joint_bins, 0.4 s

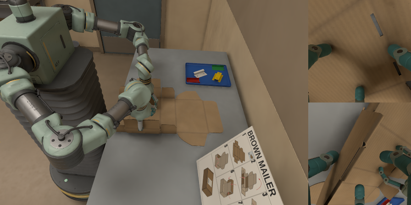R joints 78 43 -86 106 -115 86 123, 472 -136 119, -2 32 -95, -6 94 32, 74, tips 0 -45 147, 38 22 147, -39 23 147. L joints 72 22 -93 98 -138 98 141, 461 63 17, 0 -1 -100, -6 100 -1, 99, tips 0 58 147, 50 -29 147, -50 -28 147. Torso joints 387. Base. Camera 582 -693 802, -7 70 -72, 99 10 0

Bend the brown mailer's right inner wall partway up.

130 130 131 129 130 131 125 130 128 128 128 128 128 128 128 128 128 128 128 128 128 128 128 128 183 128 128 128 128 128 127 128 128 128 128 128 128 128
